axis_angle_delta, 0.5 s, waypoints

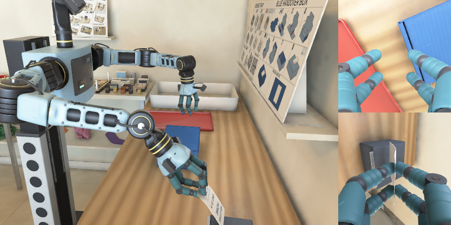R 611 -484 175, 68 -5 -73, 73 -4 68, 0, tips 18 -5 130, 19 7 130, -19 5 130, -19 -6 130. L 553 147 151, 10 0 -99, -41 -91 -4, 34, tips 19 25 131, 19 -25 131, -19 -25 131, -19 25 131. Base. Camera 598 -1072 592, -11 93 -35, 99 12 1

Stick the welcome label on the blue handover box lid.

right position: -5.9 19.3 1.1; rotation: 0.35 -0.20 0.92 0.8; thumb: 0.0 1.1 -0.5; index: 0.0 -1.8 -1.0; middle: 0.0 -1.7 -0.9; ring: 0.0 1.5 -0.9
left position: 0.0 0.0 0.0; gripper: 3.4; thumb: 0.0 0.0 0.0; index: 0.0 0.0 0.0; middle: 0.0 0.0 0.0; ring: 0.0 0.0 0.0
base: 0.0 0.0 0.0
